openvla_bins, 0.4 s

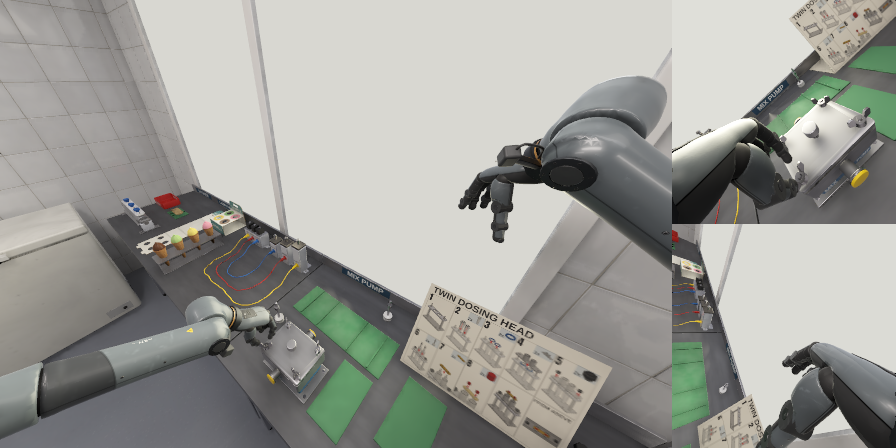R 292 -12 448, 0 84 55, 4 -55 84, 96, tips 17 -13 122, 29 106 123, 6 107 125, -18 107 121. L -224 348 687, -1 84 54, -72 37 -59, 11, tips 17 -27 123, 25 -66 125, 6 -44 75, -13 -40 67. Base. Camera 834, 0 -84 -55

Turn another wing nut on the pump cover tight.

128 128 128 128 128 128 255 128 128 128 128 128 128 128 128 128 128 128 128 127 130 129 128 91 102 29 128 128 128 128 128 128 128 128 128 128 128 128 128 128 128
